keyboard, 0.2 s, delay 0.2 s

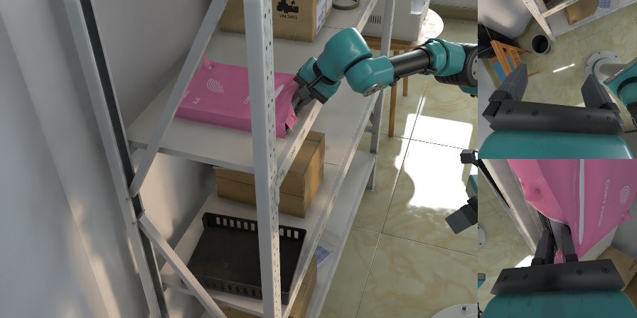R 98 791 1179, -55 80 23, -74 -60 31, 16. L 424 878 838, -46 85 26, 76 22 61, 94. Camera 2133, -4 64 77, 100 7 0

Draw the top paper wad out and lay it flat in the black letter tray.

R> a1 r3 i1 j3
